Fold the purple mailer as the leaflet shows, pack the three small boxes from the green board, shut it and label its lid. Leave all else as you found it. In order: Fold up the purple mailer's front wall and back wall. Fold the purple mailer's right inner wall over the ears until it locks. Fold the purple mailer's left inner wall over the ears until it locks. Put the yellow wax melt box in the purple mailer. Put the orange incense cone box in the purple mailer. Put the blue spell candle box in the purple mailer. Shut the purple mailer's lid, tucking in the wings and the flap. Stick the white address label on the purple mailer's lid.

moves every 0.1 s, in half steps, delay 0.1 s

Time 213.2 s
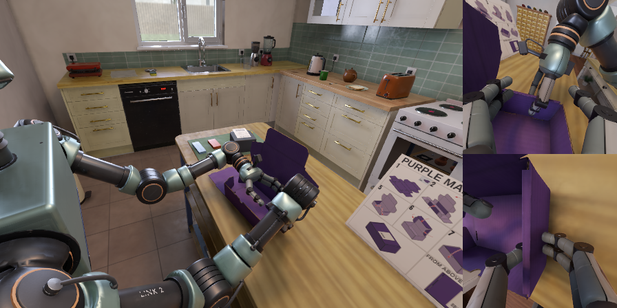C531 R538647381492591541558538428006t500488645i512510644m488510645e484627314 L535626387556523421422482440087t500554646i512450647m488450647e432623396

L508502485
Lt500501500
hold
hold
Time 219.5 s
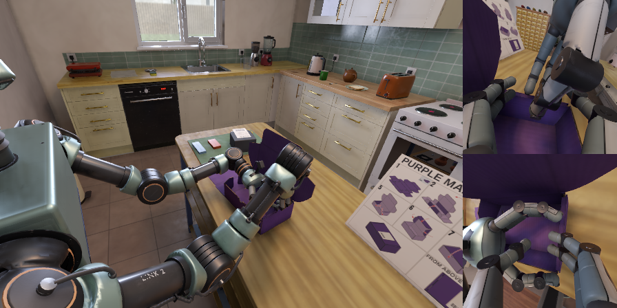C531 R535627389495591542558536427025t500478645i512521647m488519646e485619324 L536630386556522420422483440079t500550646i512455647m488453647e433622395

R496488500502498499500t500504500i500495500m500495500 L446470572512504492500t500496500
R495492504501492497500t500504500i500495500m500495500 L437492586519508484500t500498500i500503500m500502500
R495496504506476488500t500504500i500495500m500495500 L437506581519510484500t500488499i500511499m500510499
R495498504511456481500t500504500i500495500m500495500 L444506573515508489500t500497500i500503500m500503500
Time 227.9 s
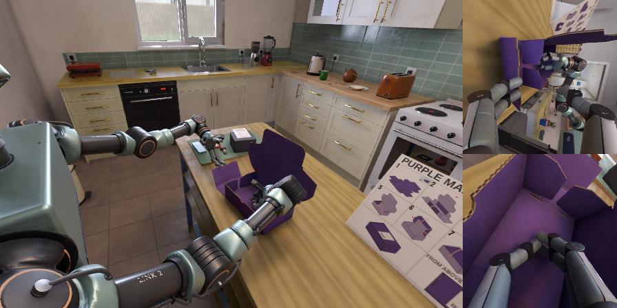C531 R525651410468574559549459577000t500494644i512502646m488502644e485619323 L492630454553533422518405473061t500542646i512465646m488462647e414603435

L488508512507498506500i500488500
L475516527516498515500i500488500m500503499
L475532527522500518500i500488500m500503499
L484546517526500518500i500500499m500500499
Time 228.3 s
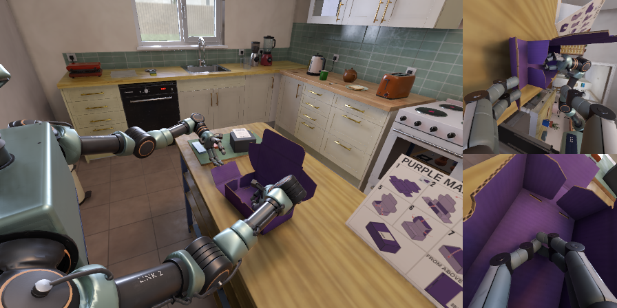C531 R524651410468574559549459577000t500494644i512502646m488502644e485619323 L490632457552539425522408467065t500542646i512456647m488463647e413603436

Rm500500501 L496554500526500518500i500505500m500498500
L507550483523500516500i500506500m500496500
L521530466513500509500
Rm500499501 L530510452m500497500
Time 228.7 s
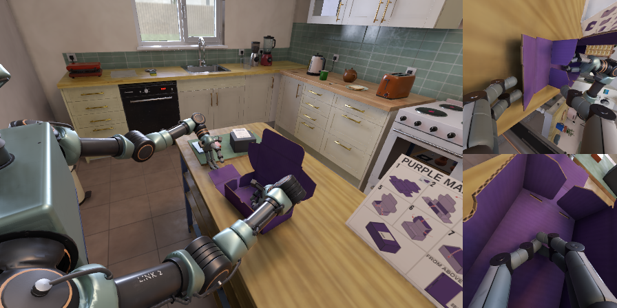C531 R524651410467574559549459577000t500494644i512502646m488503645e484619323 L488643458546558433533419452065t500542646i512457646m488462646e412608434

L531490448499500498500
L524478453494500496500i500501500
L520466464490500494500
L518458472487500491500
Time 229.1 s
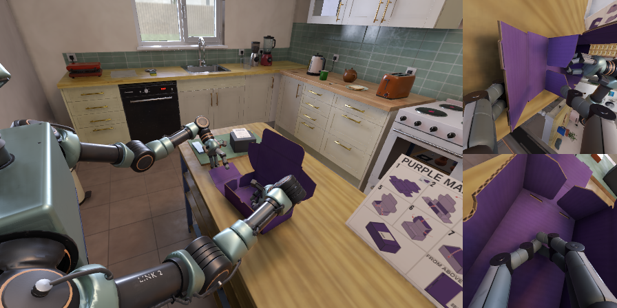C531 R524651410467574559549459577000t500494644i512502646m488503644e484619323 L494642448546559434533419451066t500542646i512458647m488459646e413615429

L516452477484500490500
L516452477481502489500
L517452476483502488500i500502500
L517458474484500490500m500502500
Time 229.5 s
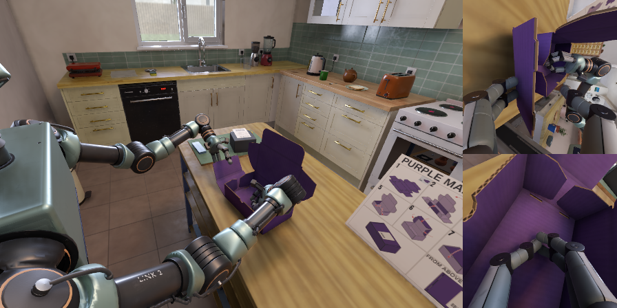C531 R524651410467574559549459577000t500494644i512502646m488503644e484619323 L497633443550548428527413460067t500542646i512458646m488458646e413615428

L512472483
L506490493
Rm500498501 L502498499499500498500i500502500m500502501
hold
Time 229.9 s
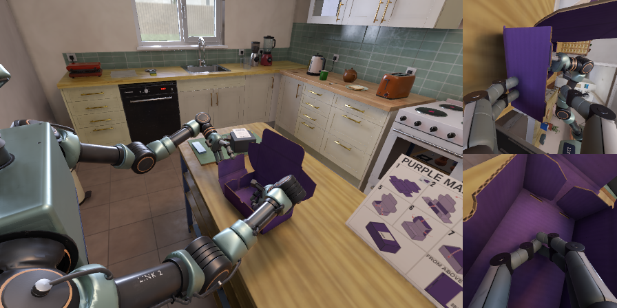C531 R524651410467574559549459577000t500494644i512502646m488503644e484619323 L499627439551541425524409466066t500542646i512458647m488458646e414615428

Li500502500
L504498494497500499500m500502500
L516484477490500494500i500501500
L529474458481498487500i500499500
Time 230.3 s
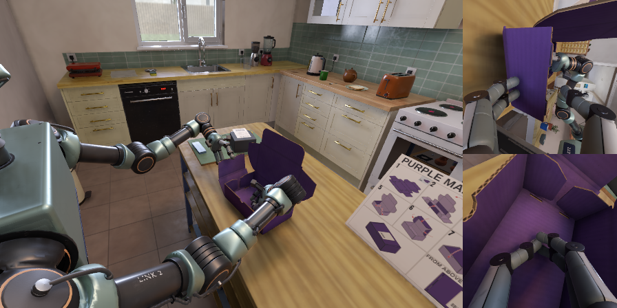C531 R524651410467574559549459577000t500494644i512502646m488503644e484619323 L499626439552540425523408467065t500542646i512460647m488459647e414615428

L532488456474498482500i500499500
L526512466471500481500
L513542485477500484500
L500562500484500490500m500499500
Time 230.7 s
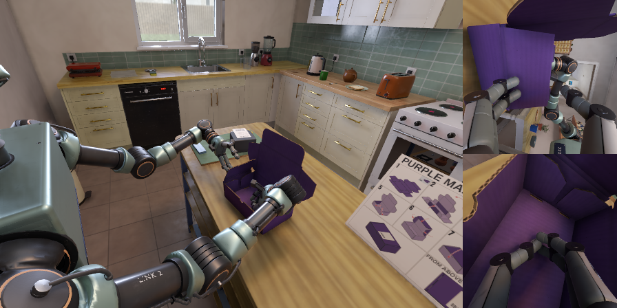C531 R524651410467574559549459577000t500494644i512502646m488503645e484619323 L505624431556521420512402483064t500542646i512460646m488461647e415618424

L497548504m500498500
L500522500496498497500m500493500
Lm500495500
L501500497500500500500m500495500
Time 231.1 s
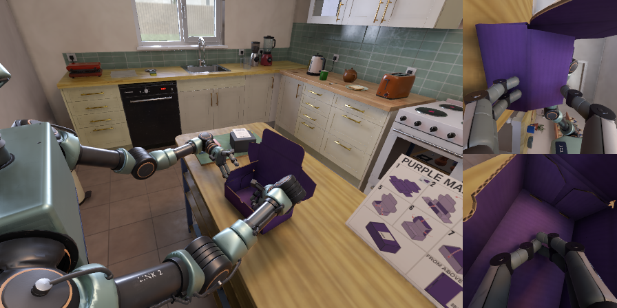C531 R524651410467574559549459577000t500494644i512502646m488503644e484619323 L505632432557512419507401490064t500542646i512459647m488462646e415619423

hold
hold
L502502495516498501500t500496500i500504500m500504500
L504502489531498505500t500495500i500505500
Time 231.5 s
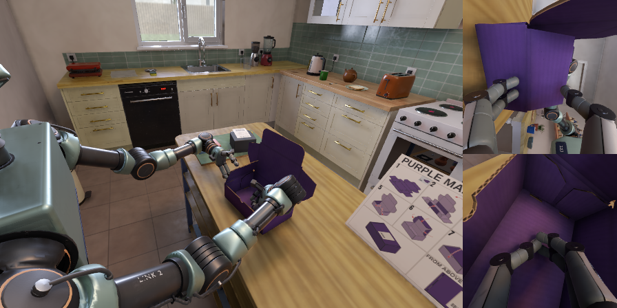C531 R524651410467574559549459577000t500494644i512502646m488503645e484619323 L505632431557512419507401490067t500542646i512459646m488457646e415619423

L505502487538498506500t500495500i500505500m500505500
L507504486540498505500t500496500i500505500m500505500
L507504486542496509500t500499500i500500501m500501500
L507504486542496513500t500486497i500510499m500510499
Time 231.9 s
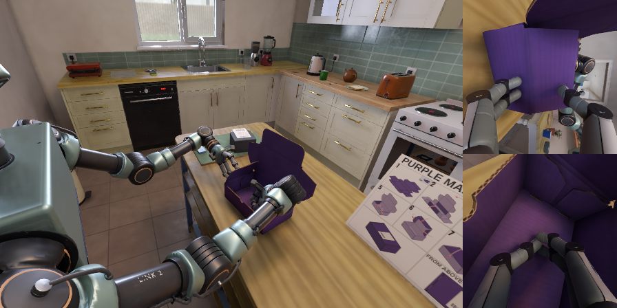C531 R524651410467574559549459577000t500494644i512502646m488503645e484619323 L506633429557534425511407466057t500537646i512464646m488462646e413623421

L508502485542494522500t500473492i500519496m500520496
L510504484542492529500t500470490i500524494m500523495
L514502482545490529500t500484495i500515496m500514497
L517506481543492530500t500502502i500504500m500503500
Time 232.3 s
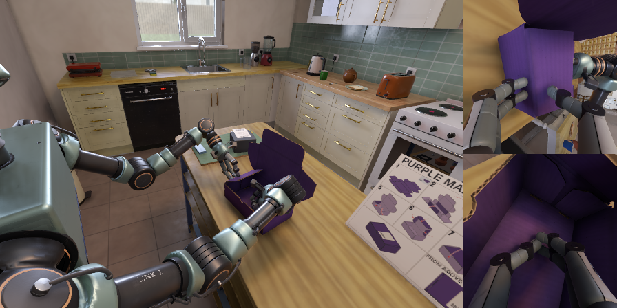C531 R524651410468574559549459577000t500494644i512502646m488502644e485619323 L506635428553563443525424440022t500515640i512476645m488476644e417625415

L517512481544492532500t500512506i500496502m500495502
L515514484541492531500t500516506i500491502m500490502
L510512489526494518500t500504503i500501501m500500501
L504506494t500499501
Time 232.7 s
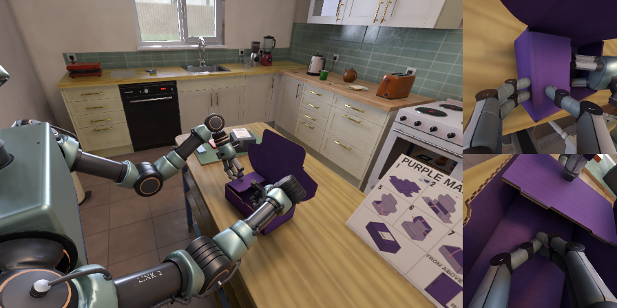C531 R524651410468574559549459577000t500494644i512502646m488503645e485619323 L509636425540587470543454423028t500520643i512475645m488475645e427623404

L499506498501500502500t500498501i500504501m500504501
Lm500502500
Lt500499500i500502500m500501500
L501508497t500496499i500504499m500503499
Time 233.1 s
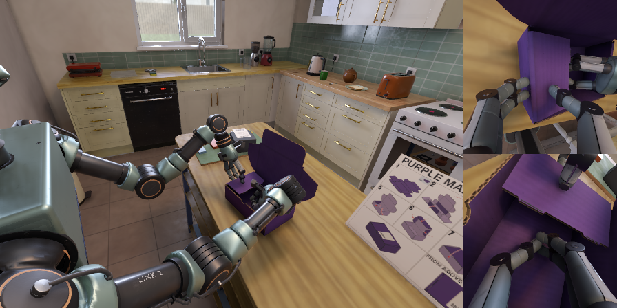C531 R524651410467574559549459577000t500494644i512502646m488503644e485619323 L509636425538589475546458421030t500523645i512475647m488475646e429623402

L502514499
L501522502
L499526503
L497524504m500502500
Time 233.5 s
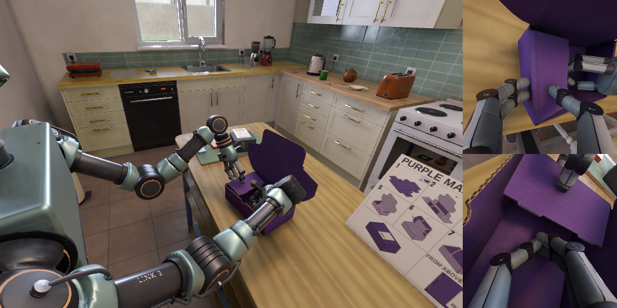C531 R524651410468574559549459577000t500494644i512502646m488503645e485619323 L509638425538589475546458421029t500523645i512476646m488476646e428623402

L497522504502500504500t500496499
L498520505
L499518503502500504500
L498516505502500504500t500496499i500502500m500502500
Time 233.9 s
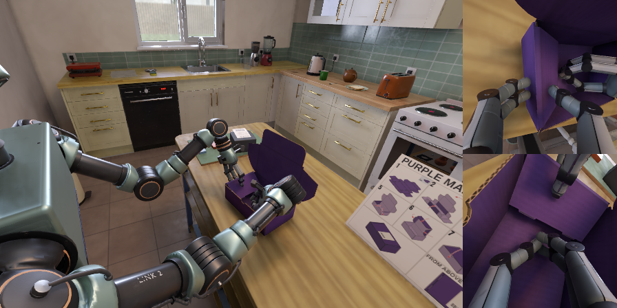C531 R524651410467574559549459577000t500494644i512502646m488503645e485619323 L508641426537590476546460421026t500521644i512478646m488478646e428624402

L497514504i500502500
L498512505501500502500i500502500
Rm500498501 L498512505t500495499i500503499
L497512504m500502500
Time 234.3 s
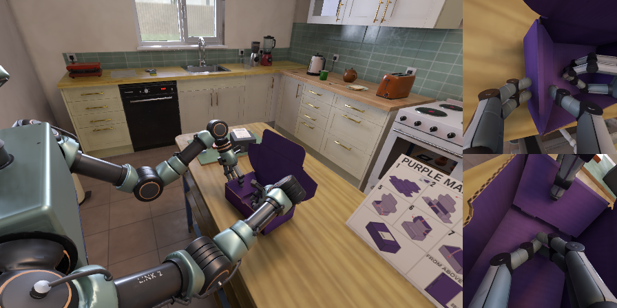C531 R524651410467574559549459577000t500494644i512502646m488503645e484619324 L508643427536590477547461421025t500521644i512479646m488479646e427625401

L497512504t500493498i500504499m500503499
L497510504t500492498m500504499
L497510504t500491498i500504500m500504499
L497510504i500504499m500504499
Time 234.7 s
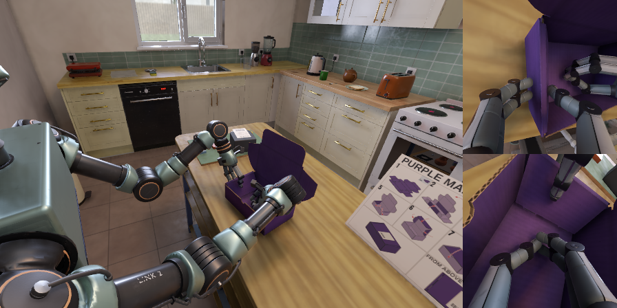C531 R524651410467574559549459577000t500494644i512502646m488504645e484619324 L508644427536591477547461421020t500519644i512482645m488482645e427625402

L497510504t500491497i500505499m500505499
L497510504t500490497i500506499m500505499
Lt500490497i500506499m500505499
L497510504t500488496i500506499m500506499
Lt500487495i500507498m500506498
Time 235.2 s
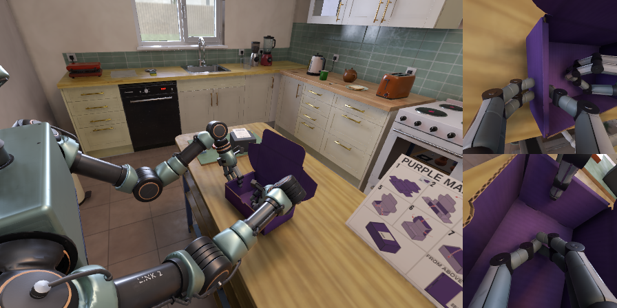C531 R524651410467574559549459577000t500494644i512502646m488504645e484619324 L508644427536591478547462421015t500517644i512485645m488485645e427625402

L497510504t500486495i500508498m500507498
Lt500485494
Lt500484493i500509497m500508497
L497508504t500483493
L497504504i500510496m500509497
L499502503t500482492i500511496
Lt500481492m500510497
Lt500481491i500512495m500511496
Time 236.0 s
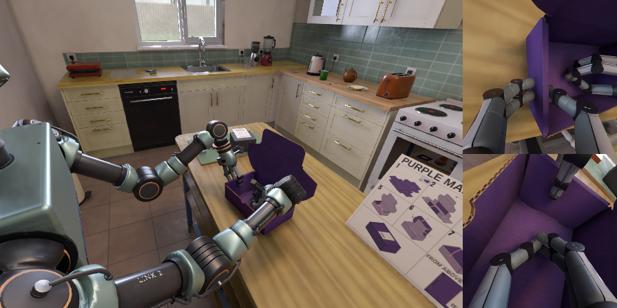C531 R524651411467573559549459577000t500494644i512502646m488504645e484619324 L508644428536591478547462421014t500516644i512485645m488485645e427625402

hold
Lt500480490i500514495m500513495
Lt500488499i500495500m500495500
Lt500481495i500492500m500492500
Lt500481495i500490499m500491499
Lm500494499
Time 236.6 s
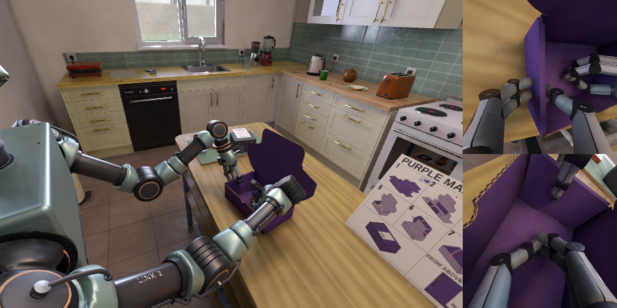C531 R524651411467573559548459577000t500494644i512502646m488505646e484619324 L508643427536590477547461421015t500511645i512478645m488479645e427625402

Lt500486495i500500499m500500499
L494508507t500486495i500507500m500506500
Lt500486495i500513500m500513500
hold
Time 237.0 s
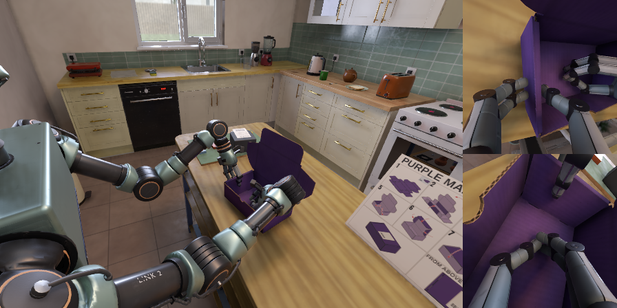C531 R524651411467573560548459577000t500494644i512502646m488508648e484619324 L508643427536590477547461421014t500507645i512475645m488475645e427625402

Lm500508499
Lt500484493i500509498m500511497
Lm500515495
Lm500518493
Lm500521492
Lt500489495i500506499m500514495
L499508498499500503500t500497499i500501500m500503500
L501508497503500505500t500501500i500499500m500498500
L505512496508498512500t500502499i500497500m500497500
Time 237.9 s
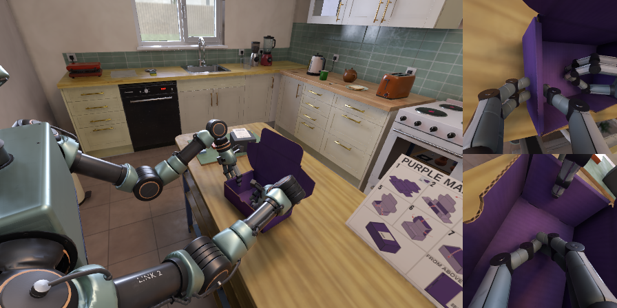C531 R524651411467573560548459577000t500494644i512502646m488508648e484619324 L507643428536591478547462420015t500509647i512477647m488478646e427625402

Rm500494498 L506518495510496517500t500502499i500496500m500496500
L508518494514496520500t500505499i500494500m500494500
L506520495517496521500t500517499i500490500m500489501
L506520495517496523500t500518498i500494500m500492500
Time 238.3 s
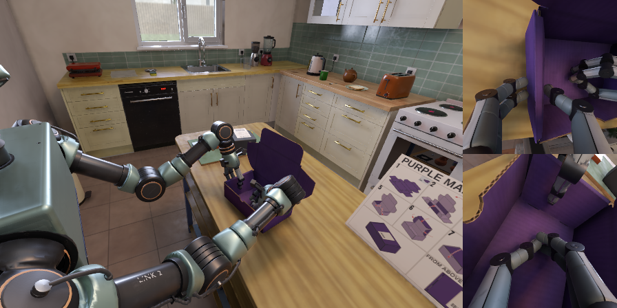C531 R524651411467573560548459577000t500494644i512502646m488508647e484619324 L508646427526595485552473419024t500515646i512473647m488474646e431622398

L505518496514496520500t500515498i500499500m500498500
L503510496t500508498i500504500m500503500
L502504499504498503500t500503499i500506500m500506500
Lt500499500i500505500m500506500
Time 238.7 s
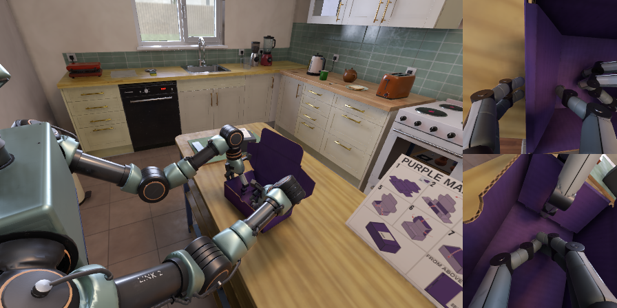C531 R524651411467573560548459577000t500494644i512502646m488508647e484619324 L509649427514599494557487419049t500534645i512469647m488468647e435619394

L500500500t500497500
Lt500500501m500501500
Lt500496500i500505499m500504499
L499500503t500494500i500507499m500505499
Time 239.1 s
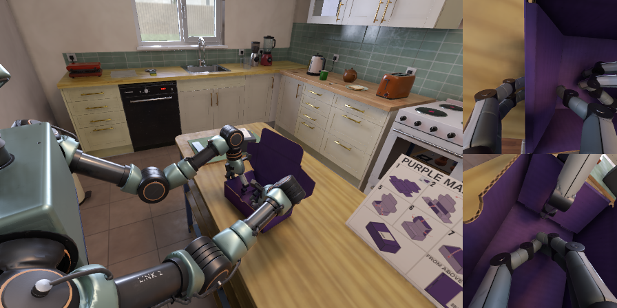C531 R524651411467573560548459577000t500494644i512502646m488508647e484619324 L509649427514599495557488419045t500534645i512473647m488473647e435619394

L498502505t500492499i500507498m500506499
Lt500492499i500507498m500507499
L499500503t500492498i500508498m500507498
L497500504t500492498i500508498m500507498
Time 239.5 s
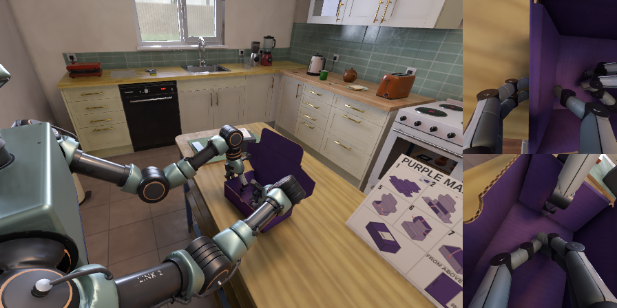C531 R524651411467573560548459577000t500494644i512502646m488508647e484619324 L508650427514599495557488419035t500529644i512477646m488477646e435620394

L497500504t500492498i500509498m500508498
Lt500492499i500509498m500508499
Lt500492499i500509498m500508499
Lt500492498i500509498m500508498
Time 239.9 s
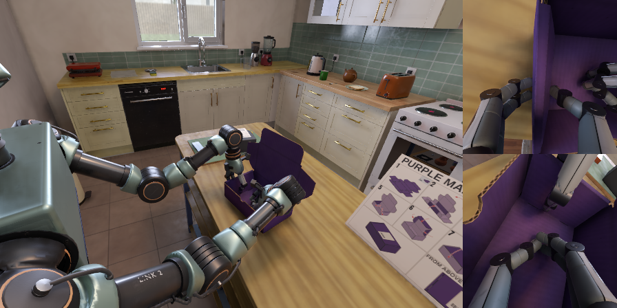C531 R524651411467573560548459577000t500494644i512502646m488507647e484619323 L508650428514599495557488419023t500522643i512482645m488482645e435620395

Lt500490497i500511497m500510497
L500500500498500496500t500489497i500512497m500511497
L499498503494502492500t500488496i500512496
L497498504490502487500t500487496i500513496m500512497
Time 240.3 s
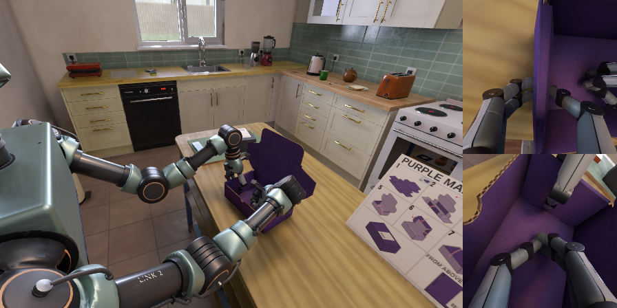C531 R524651411467573560549459577000t500494644i512502646m488507647e484619323 L508650428516599494557486419020t500521644i512484646m488484646e434620395

L497496504488502484500t500486495i500514495m500512496
L497496504489502485500t500485494i500514495m500512495
L498496501t500484494i500514495m500513495
Li500515495m500513496
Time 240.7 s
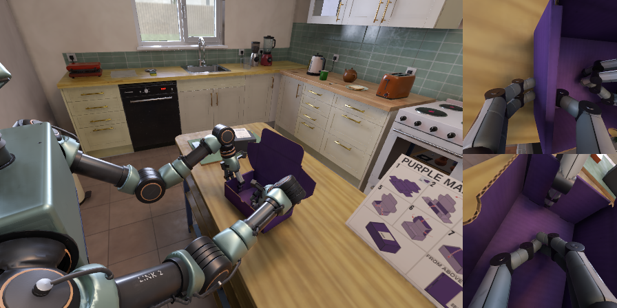C531 R524651411467573559549459577000t500494644i512502646m488507647e484619323 L507650429525596487554475420014t500518643i512487646m488487645e430623398

Lt500485494i500515494m500514495
Lt500486494i500517494m500515495
L502494499498500496500t500485493i500517493m500516494
L500494500493502490500t500485493i500518492m500516493
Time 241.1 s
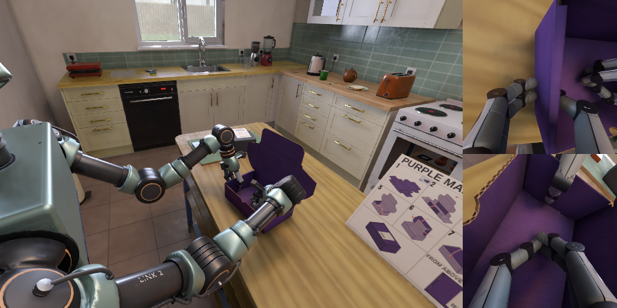C531 R524651410468574559549459577000t500494644i512502646m488507646e484619323 L507650429525596487554475420006t500513642i512490646m488490645e430624398

L498492501489504485500t500484493i500518492m500517493
L496490502488504484500t500483492i500519492
L498490501490502485500t500481490i500519491m500517492
L500490500t500479489i500520491m500518492
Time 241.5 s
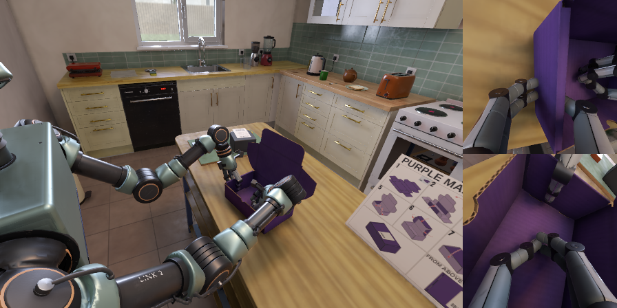C531 R524651411468574559549459577000t500494644i512502646m488506646e484619323 L507650429533592479550464421006t500514644i512491646m488491645e426626401

L500490500
Lt500477488i500521490m500519491
Lt500476487
R493520494t500498500i500502500m500498500 L501492497t500476486i500522489m500520490
R493516494t500483503i500518503m500514503 L502496495t500478488i500520490m500518491
R494502496495498504500t500465504i500539503m500534503 L504500494496498497500t500480489i500519491m500517492
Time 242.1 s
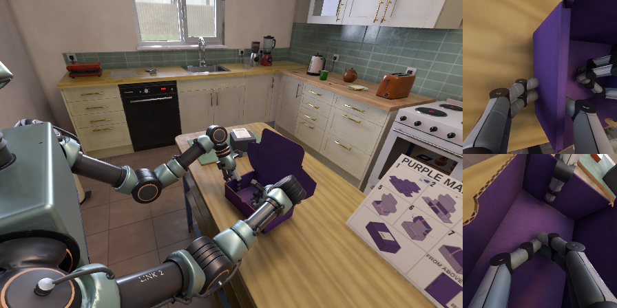C531 R524651411468574559549459577000t500493644i512504646m488507646e484619323 L507650429535591479549463421006t500514644i512491646m488491645e425627401

R498476501495496504500t500454502i500543501m500539502 L504502494t500482490i500517492m500515493
R501454502493498503500t500453500i500532498m500533498 Lt500483491i500516493m500515494
R503442496487506506500t500460496i500519497m500520497 Li500511495
R507434492484516508500t500475494 L495502498t500482491i500510495m500513494
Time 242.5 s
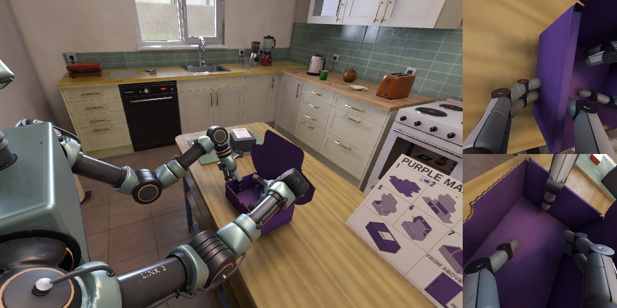C531 R525646411465575556549464579080t500449646i512547648m488546648e486616325 L508650428536591478549462422005t500515644i512494645m488492645e425627401

R508438489481524511500t500496499 L495502498500500500500m500512495
R507444488480526514500t500508502 Lt500483492i500511495
R503454492485524516500t500511503
R499462498492520520500 Lt500484492m500511495
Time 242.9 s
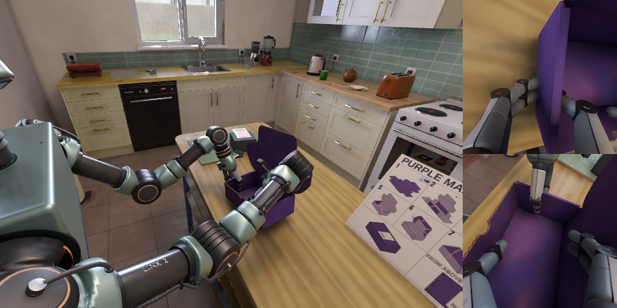C531 R527634409467580551564479574094t500441644i512553647m488552646e489610327 L508650428536591478549462422005t500514644i512493645m488492645e425627401

R493472503499516525500
R486480509507514530500
R482488513513514532500 Li500510496
R478492515515512533500
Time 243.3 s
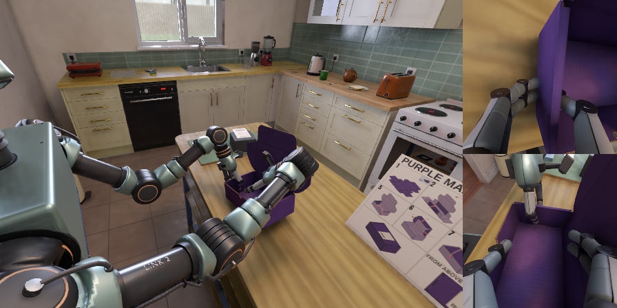C531 R525629411459572556575491566090t500446645i512553647m488553646e491608327 L508650428536591478549462422005t500515644i512493645m488492645e425627401

R476492516518510533500
R478494515518510533500
R476492516518512533500
R476494516518512533500
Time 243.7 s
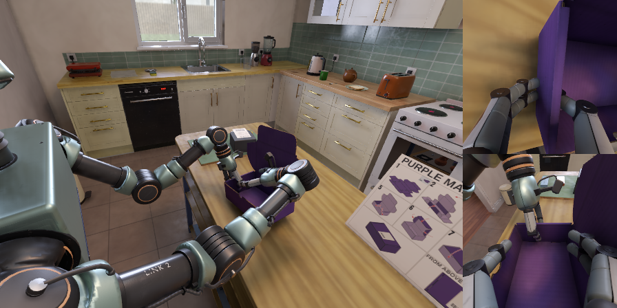C531 R520627414449554567581503559090t500446645i512553647m488553646e491611325 L508650429536591478549462422005t500514644i512493645m488492645e425627401

R475494518518510533500
R477496517516508530500
R476496520514508524500
R475500523510506517500
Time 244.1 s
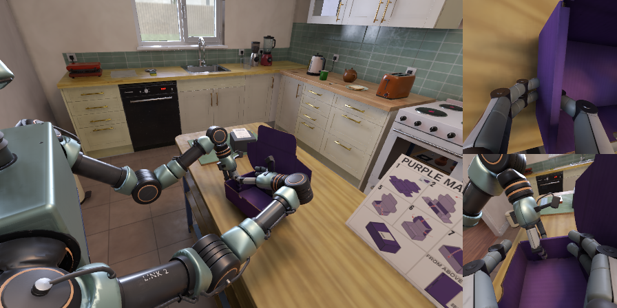C531 R516625419444533576583515554090t500446645i512553647m488553646e489616323 L508650428536591478549462422005t500514644i512493645m488492645e425627401

R474502525508504512500
R475508527506502508500 L497502499
R477506526506500504500
R480504523505500502500
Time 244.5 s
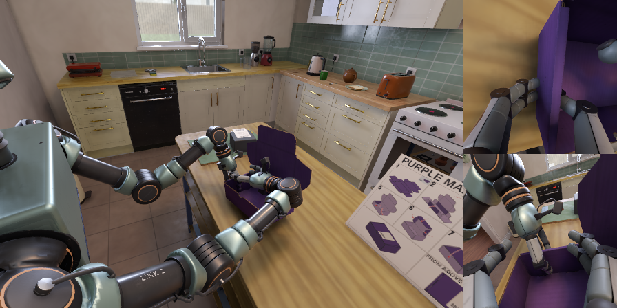C531 R511626424444524579583519553090t500446645i512553647m488553646e485618324 L508650429536591478549462422005t500514644i512493645m488492645e425627401

hold
R495500503
R499498498
hold
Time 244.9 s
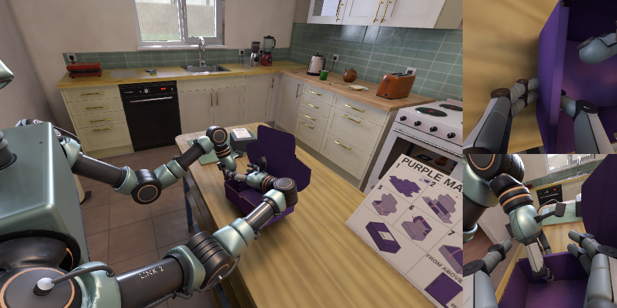C531 R509627427444522579582519553090t500446645i512553647m488553646e484617325 L508650429536591478549462422005t500514644i512493645m488492645e425627401

R498498496t500493500i500508500m500508500 L499502498501500502500
R497498495t500489500i500511500m500512500 L500502496504500505500
R496496491m500510500 L500500496510500506500
R497496488 L501500493512500507500
